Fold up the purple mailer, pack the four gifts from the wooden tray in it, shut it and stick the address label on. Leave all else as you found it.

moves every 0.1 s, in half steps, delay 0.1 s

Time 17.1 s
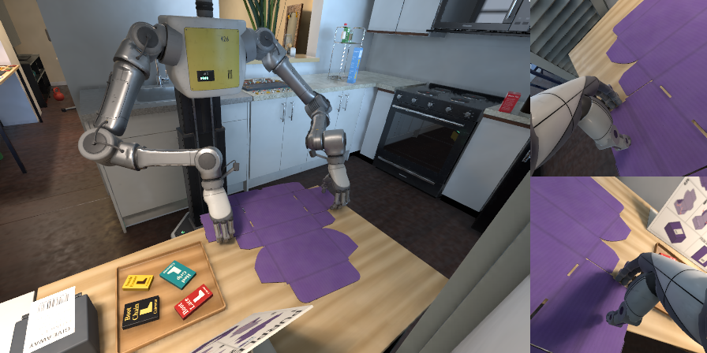C532 R470643397491597523539524411065t512510634i525591635m507591635r489592631e376588423 L568643441490597523461475589065t512490634i525409635m506408635r489408631e567583540

hold
R496480514498502479500t500503500i500496500m500497500r500497500 L501472488501500502500
R502456524493504456500t501506500i500493500m500493500r500494500 L504444469498500501500i500500501m501500501
R514458543490504442500t501509500i499491500m500491500r500491500 L506438435496498502500
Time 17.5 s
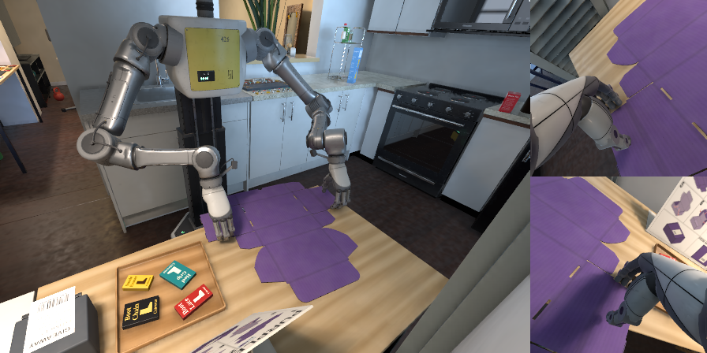C532 R471641399500598521540519410061t512512634i525588635m507590635r489591631e374589424 L568640439489597523461475589065t512490634i525410635m506408635r489408631e567582540

R531480563489504438500t502511500i500495500m500490500r500490500 L508458412496498502500i500498500
R542498575489504438500t501504500i500495500m500495500r500495500e463562617 L509470398496498502500
R548500577488506436500t500503500i500496500m500496500r500495500e478568637 L512474394496500500500
R548500577487506437500t500498500i499500500m500501500e493570660 L512474396494500501500
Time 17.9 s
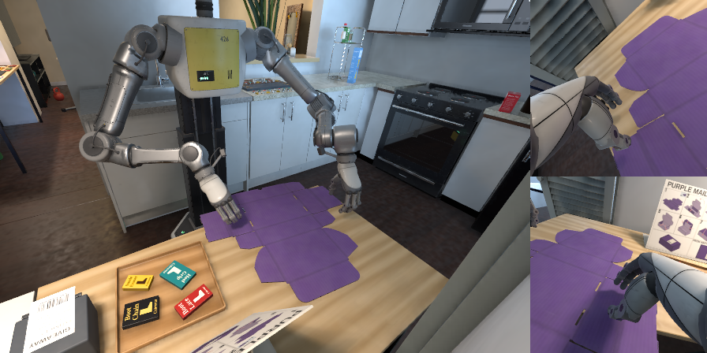C532 R479637410540591513541495409043t514521634i525580635m507580635r489581631e362597442 L570632421487597521461476589066t512490634i525408635m507408636r489408631e566578525

R546502578487506437500t500507499i500497500m500498500 L511472397494498501500
R545502576487504437500t500501500i500499500m500499500 L512472399493498499500
R540510571490504442500t500501500i500499500m500499500 L508480396493498499500
R525532548494504463500t500508499i500495499m500497499 L500502398
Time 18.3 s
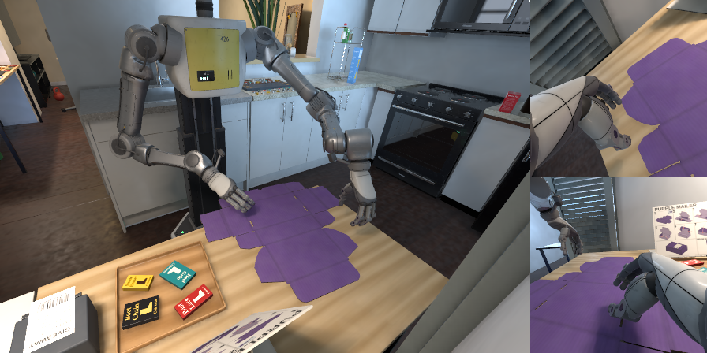C532 R490636424574567504531472409038t514524634i525577635m507578635r489578631e364610477 L573627399486597518460478589066t512490634i525408635m507408636r489408631e561571504

R509550520t500500501i500500501m500499500 L493522406495498498500
R500550504t500503500i500498500m500499500 L492520438
R497536499499500498500t499496501i500503501m500501501 L494508476
R496520502494500497500i500501500 L498500501496500497500
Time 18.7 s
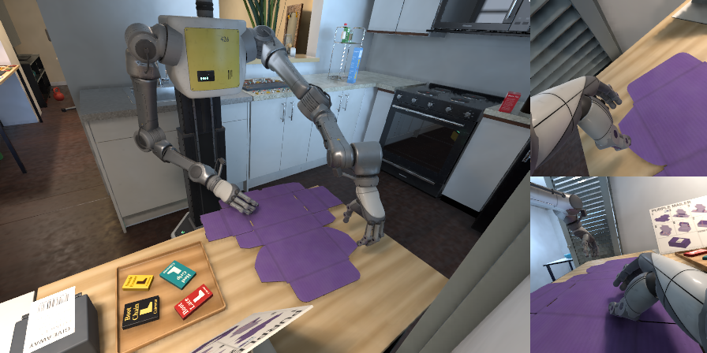C532 R493643428582557502526467409032t515528634i525576635m507577635r489579631e376614501 L572630383485598516460479589066t512490634i525408635m507408636r489408631e548563484

R499518503489500497500t499493501i500502500
R498516501487500498500t498491501 L503502501
R499514498487502498500t498489501r499497500 L501506497
R499514498t498488502 L496522497
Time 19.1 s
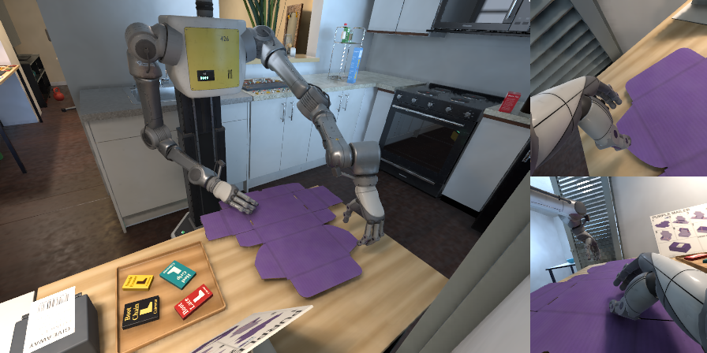C532 R492644429584555499525459412031t515530633i525578635m507578635r489580631e380614507 L572630384486598514460481590066t512490634i525408635m507408636r489408631e548563484

Rt498487502 L493540499
Rt498487502r498497500 L492550502503500501500
Rt497485502 L493546504506500503500
Rt497484502 L489528508511500508500
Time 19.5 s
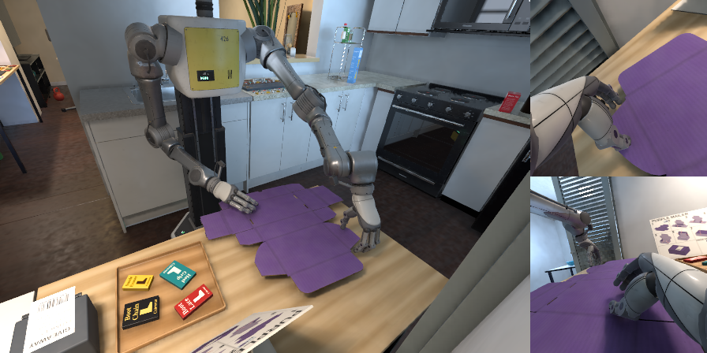C532 R492644429584554497524457413032t515529633i525578635m507578635r489579632e383613511 L571639384485598516460479589066t512490634i525408635m507408636r489408631e543564481

Rt497483502 L483512516517500511500e457446448
R501514497505500504500t497482502 L490488512514498509500e492448468
R500516496514500509500t497481502 L504468507507498505500m499500499e524470498
R502516495519500510500t497481502 L496460514504500507500e564508539
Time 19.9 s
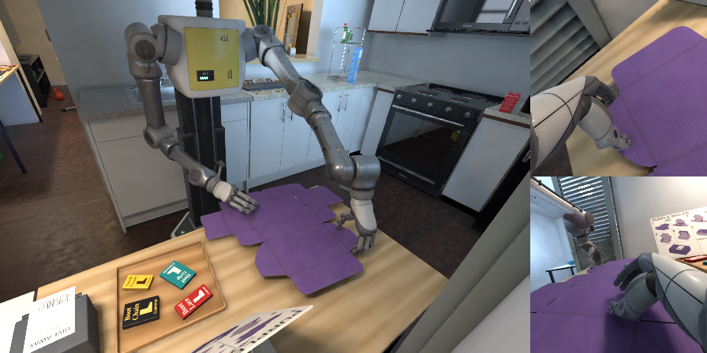C532 R492643429584555498525459412033t515528633i525578635m507578635r489578631e382613509 L569640386479595524461469587066t512490634i525408635m507408636r489408631e537556472

R500518496520502512500t497480502 L492446523501500511500i500501500e580526566
R501520497520502512500t497480501 L492432532499500512500
R500522500516500509500t497479501 L487424543498502513500i500504501
L475420559496504514500i500505501
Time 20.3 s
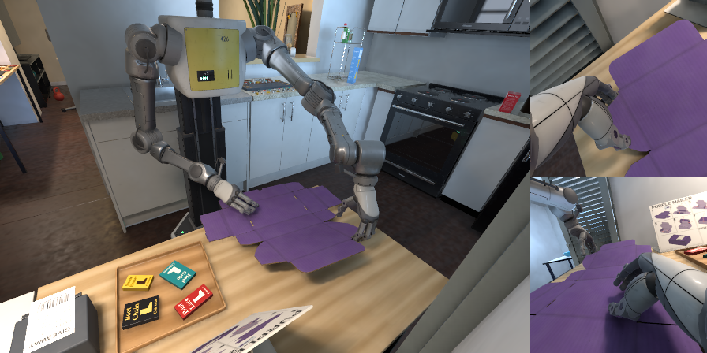C532 R493643428581559505527471408036t514526634i525578635m507578635r490577631e374614497 L567629390473593525463466587067t512490634i525405635m506408635r489408631e552558484

Rt497480501r497499501 L466422577495506512500i501506501
Rr496500501 L460432591495506512500i501508500
L459444597494510510500i501508500
R496524502t497482500 L458454600494514510500
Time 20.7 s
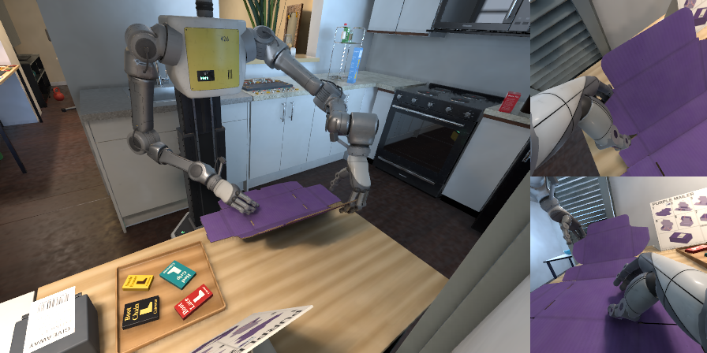C532 R493643428580559506528473408039t514523635i525578635m507578635r490577631e372614493 L560613406468593520467469589066t512490634i525408635m506408635r489408631e567562504

Rr495500501 L460464603493520508500e543506602
L460476608491526509500e538502605
L462488607494532510500
Rr495500501 L466502598496536509500i499503500
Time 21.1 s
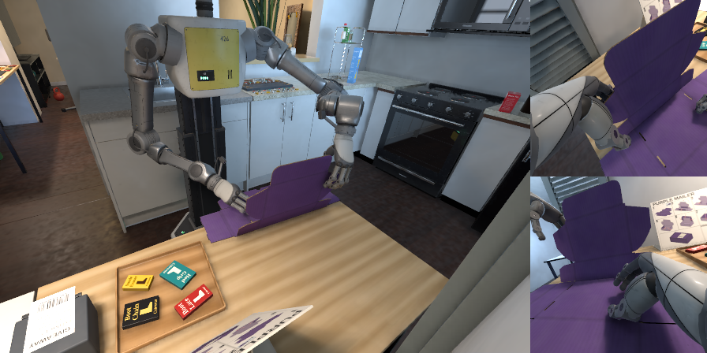C532 R493643428580559507528473408039t514522634i525578635m507578635r489578631e372614493 L552606427467593518482475595065t512490634i526409635m506408635r489408631e576564526

Rt497484500 L471514586498538505500
Rr495500501 L474524579498540505500i499502500
L476536574498542505500
Rt499497500i500498499m500499499r499500501 L478546569498542505500
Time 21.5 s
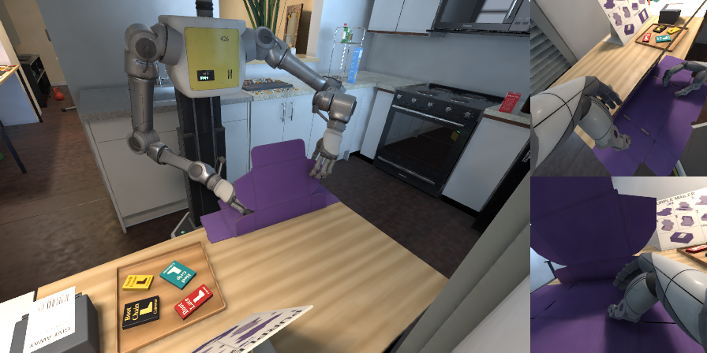C532 R493643428580559507528473408039t514522634i525578635m507578635r489578631e372614493 L547609445470592524509478597065t512490634i525410635m506408635r489408631e580564542

Rt500506499i500495499m500498499 L483542552498532505500i499501500
Rt500510498i500494499m500497499 L491524525500516504500
Rt500509499r499499500
R498520496505502502500t500504500i500499500m500499500
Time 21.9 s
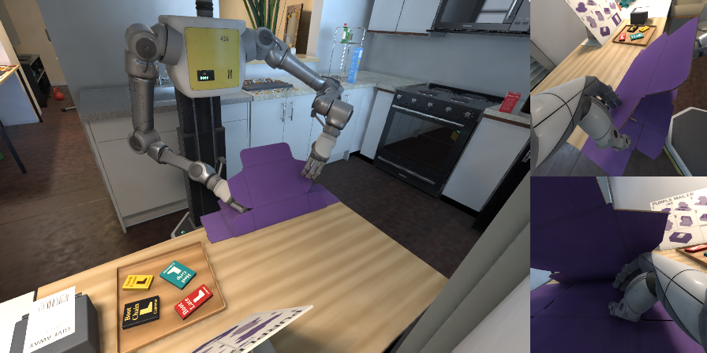C532 R493644429580560506528472408028t515529633i525573634m507575634r491579631e373614494 L544616453473592528527480594065t512490634i524410635m506408635r489408631e580565549

Rt499493502i500506501m500503501r498499501 L497500499
Li501500500
Rt499492501r497499502
Rt499491501r496499502 Li501499500
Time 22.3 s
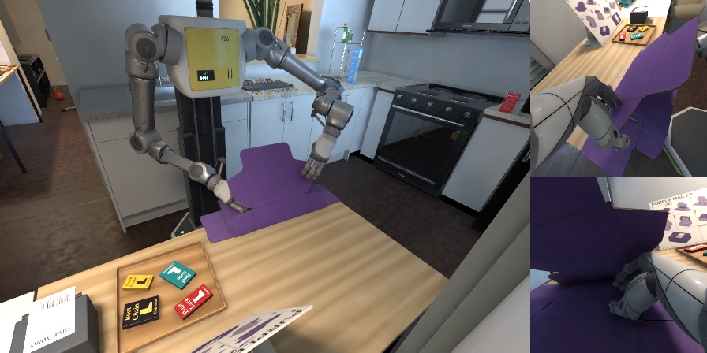C532 R493644428580560506527473408031t515530633i525577635m507577635r492579630e373614495 L544616453472592528527479594065t512490634i524410635m506408635r489408631e580565549

R497500499500500500500t498490501
Rt498490501r495499502
Rt498491501
Rr496500501
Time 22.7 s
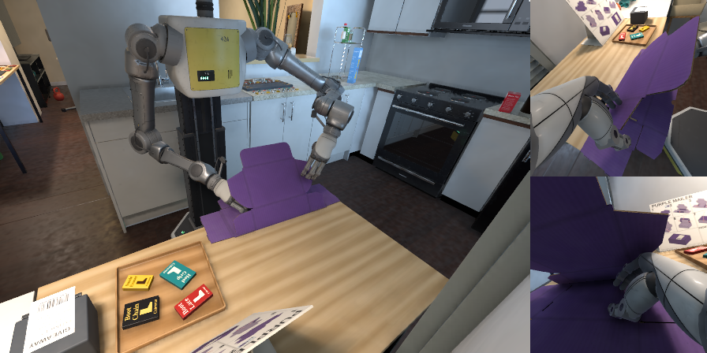C532 R493643428580560505527471408038t514524634i525578635m507578635r489577632e373614496 L545616453472592528527479594065t512490634i525409635m506408635r489408631e580565549

Rr496501500
Rr497501500
R495518498505500502500r498501500 L497500499
R494528497508500502500t500497501 L498502496
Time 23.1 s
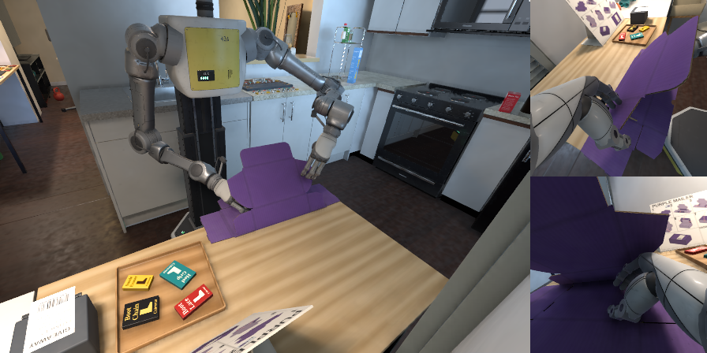C532 R493643428580559505527472408040t514522634i525578635m507578635r487578632e373614495 L545616453472592528527479594066t512490634i525408635m506408635r489408631e580565549

R492530498t500498501r498501500
R499498498498500501500 L497498499
hold
hold
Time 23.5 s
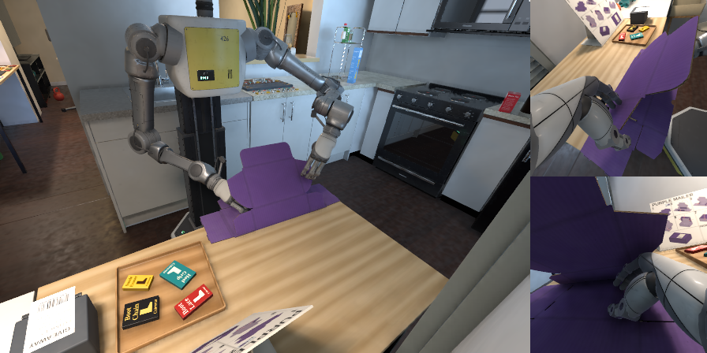C532 R493642428580559506527472408040t514522635i525578635m507578635r487579631e373614494 L544616453472592528527479594066t512490634i525408635m506408635r489408631e580565549

Rt500500499
R495502503t500501499r500500501
R494508501t500502499 L497500504
R491522500505502502500t500502500r501499500 L498502501
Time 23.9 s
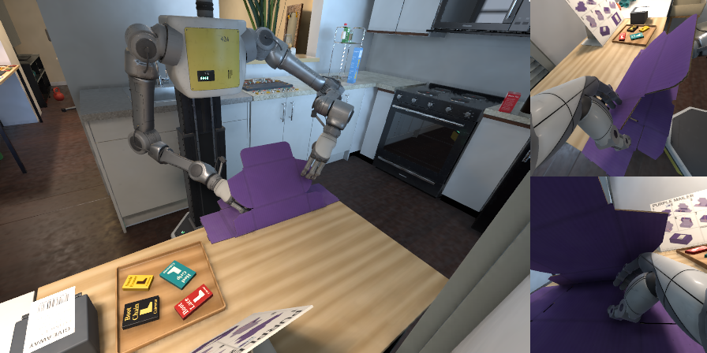C532 R493642428580559506527472408040t514522634i525578635m507578635r487579632e373614495 L544616453472592528527479594066t512490634i525408635m506408635r489408631e580565549

R490530498506502503500r501499500 L498504501
Rt500501500r500498500
R494526497
Rt499497501r498494500
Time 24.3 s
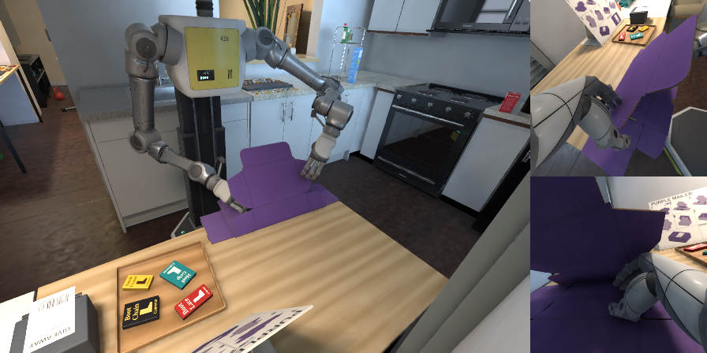C532 R492643429581559506527473408035t515527633i525578635m507578635r490582632e373613495 L544616454472592528527479594066t512490634i525408635m506408635r489408631e580565549

Rt499496501r498493500
Rt499495501
Rt499494501r497492500
Rr497491500 L498500496
Rt499493501r497491499 L499500494
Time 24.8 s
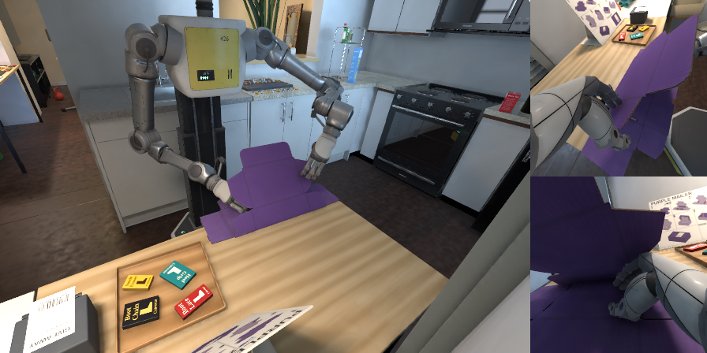C532 R492643429581559506527473407035t515527634i525578635m507578635r490582632e373614495 L544616454472592528527479594066t512490634i525408635m506408635r489408631e580565549

Rr497490499 Li499501500
Rt499493501 Li499501501
Rt499493501r497490499
Rt499493501r496489499 L497500499501500497500
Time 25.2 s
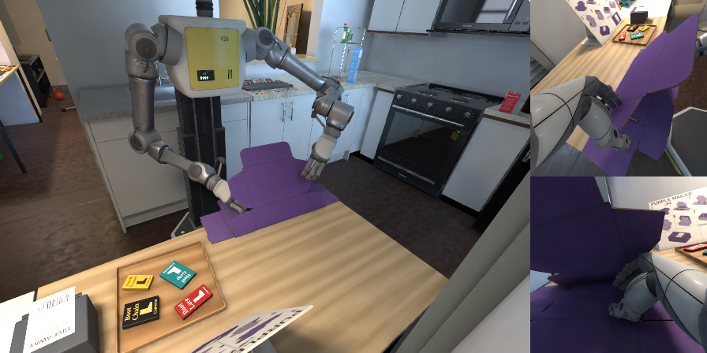C532 R492643428581559506527473408036t514526634i525578635m507578635r490581632e373614495 L545616453472592528527479594066t512490634i524409636m506408635r489408631e580565548

Rt499492501r496489498 L504488482501490497500i500501500
R495526498505500504500r496489498 L511470458503476496500
Rr496488498 L516460437505466497500
Rt499492501 L517462430505464497500i501500499
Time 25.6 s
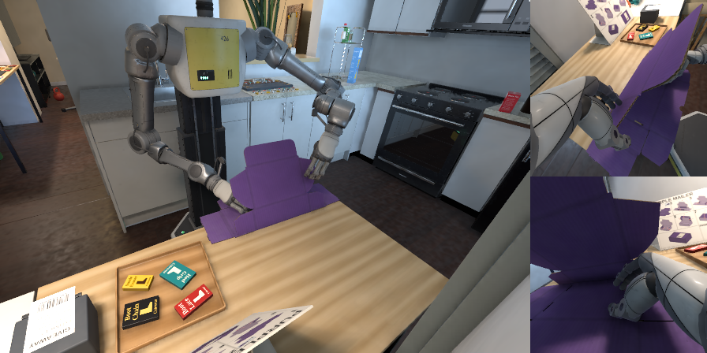C532 R493643428580559507528473408037t514525634i525578635m507578635r490580632e373614494 L546613448471592526516478596065t512490634i524409636m506408635r489408631e580565546

L519470429504462495500
Rt499492501 L520478426503462496500
Rr496488498 L525490414504464495500
L530500400508468494500i500499500
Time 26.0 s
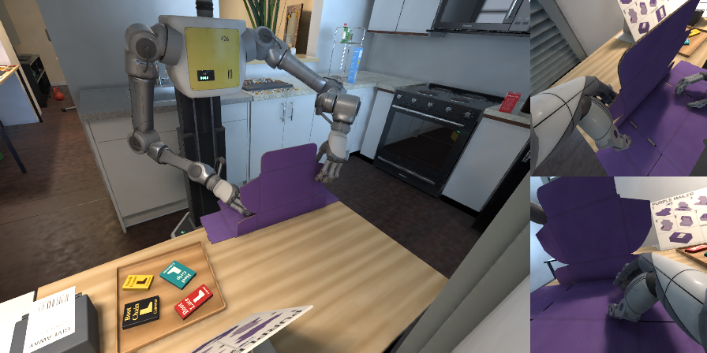C532 R493643428580559507528472408037t514524634i525578635m507578635r489580631e372614494 L551607433466592521490474596065t512490634i525409635m506408635r489408631e579564535

L534514389510474493500
Rr497487498 L537528387509478491500
Rt498492501 L546542396505484493500
L558554413501488493500
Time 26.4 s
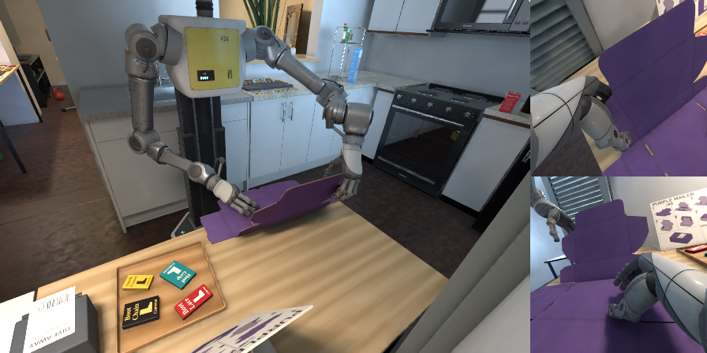C532 R493643428580559507528472408038t514524634i525578635m507578635r489579632e372614494 L558611411466591522473468591066t512490634i525408635m506408635r489408631e573563514

Rr496487497 L569550459494494494500
L580538514490498494500
L579528562488498495500
L567526587489498497500
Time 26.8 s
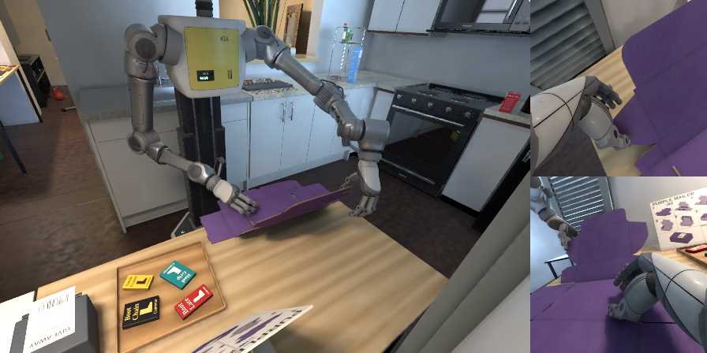C532 R493643428581559507528472408038t514524634i525578635m507578635r489579631e372614494 L573620406467593518469471591066t512490634i525408635m506408635r489408631e568562506

L538532600489500497500
L510538608490500498500e527528626
Rr497487497 L491530582493500499500
L491514539
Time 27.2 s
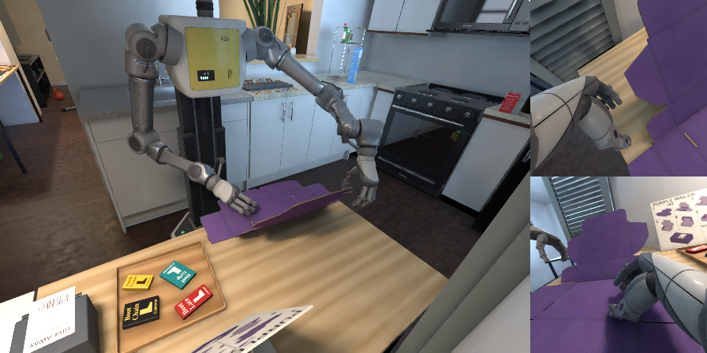C532 R493643428580559507528472408038t514524634i525578635m507578635r489579631e372613493 L580627426469595511468479592066t512490634i525408635m506408635r489408631e575568529

hold
Rt498491501r497486497
hold
hold
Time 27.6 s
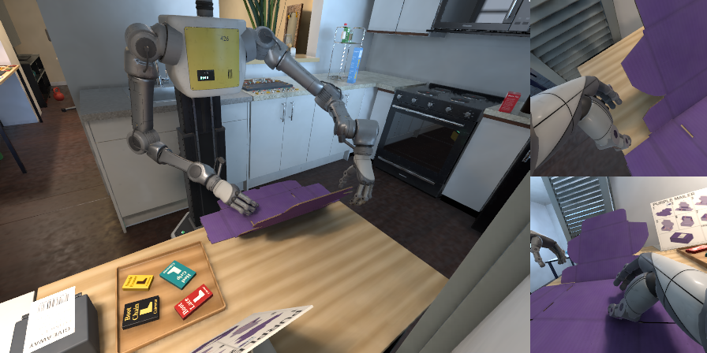C532 R493643428580559507528472408038t514524634i525578635m507578635r489579631e372613493 L579628429469595510468480592066t512490634i525408635m506408635r489408631e575569534

Rr497486497
hold
L485522515503496501500
L466552538505492502500
L447562537505490502500
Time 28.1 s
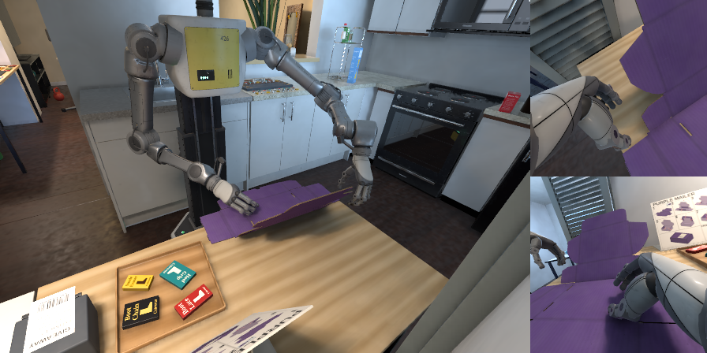C532 R493643428580559507528472408038t514524634i525578635m507578635r489579631e372613493 L577631431468594511466478592066t512490634i525408635m506408635r489408631e575570535

L439544517
Rr497485497 L438518503500496500500
L444498510499498498500
L445480529496500497500
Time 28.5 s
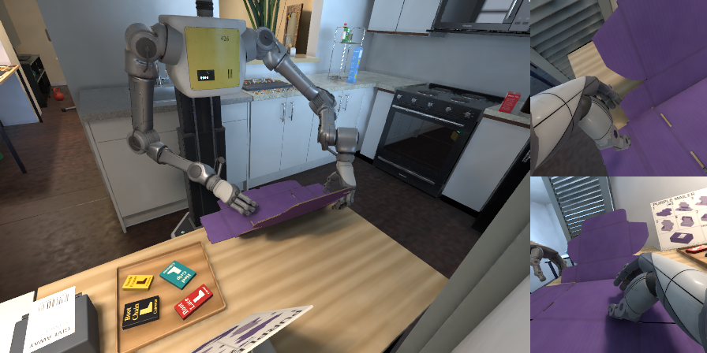C532 R493643428580559507528472408038t514524634i525578635m507578635r489579631e372613493 L566638435468594510462477590066t512490634i525408635m506408635r489408631e571577540

L448472551493502495500
L438474554489500492500
L424480540489498488500i500502500
Rr497485496 L412490513491494482500
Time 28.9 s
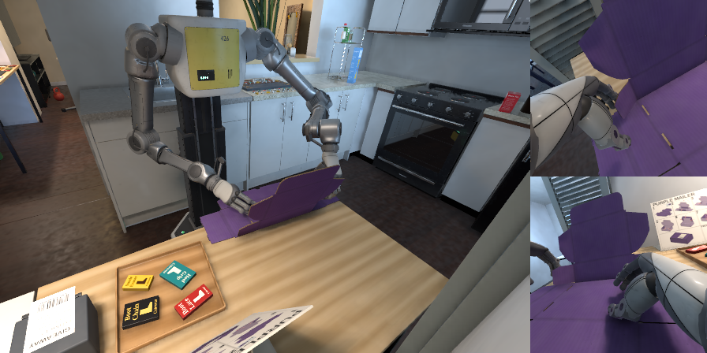C532 R493643428580559507528472408038t514524634i525578635m507578635r489579632e372613493 L555633444472596504461485591067t512490634i525407635m506408635r489408631e569580551

L408500485493490479500
Rt499492501 L418510460494490476500i500503500
L431520439495496473500e446546429
L452528431500500475500e458528418
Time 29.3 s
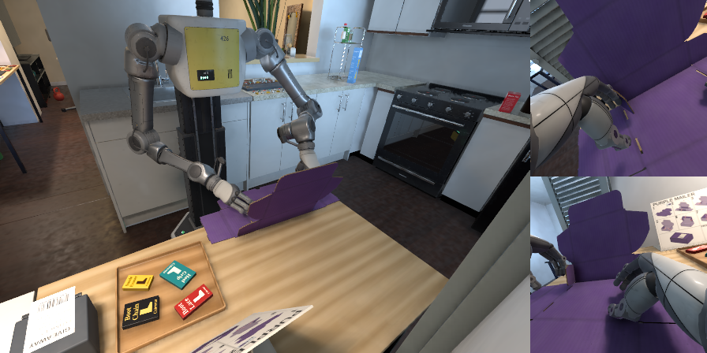C532 R493643428580559507528472408038t514524634i525578635m507578635r489579631e372613493 L539633440487599498453496588065t512490634i524409635m506408635r489408631e559591550

L472532431505500479500i501500501
L489524449504500486500i501499501
L498512474
L502502495501502497500i500498500
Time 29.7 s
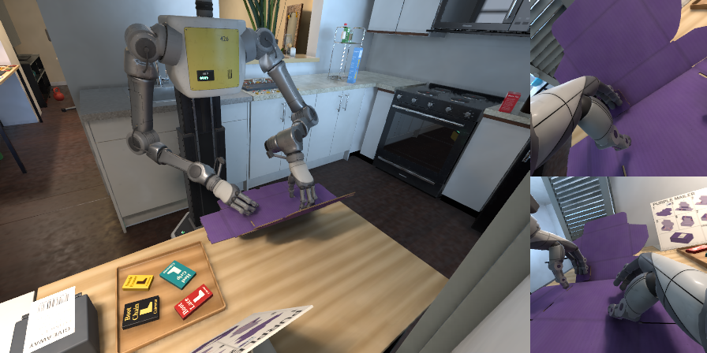C532 R493643428581559507528472408038t514524634i525578635m507578635r489578631e372614493 L534639428500600500453500588065t512490634i525410636m506408635r489408631e552595535

L503498501500504500500
L508484516500512500500
L514468535500522500500i500498499
L521454557497522504500
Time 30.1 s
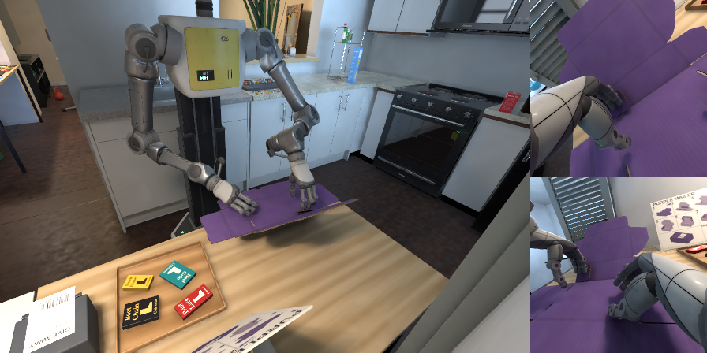C532 R493643428581559507528472408038t514524634i525578635m507578635r489578631e372614493 L536637430501600500458500591065t512490634i525409636m506408635r489408631e553594535

Rt499493500 L523450569495518512500
L523454581488508520500e546464607
L524460592485500526500
L523490599484494529500i500501500
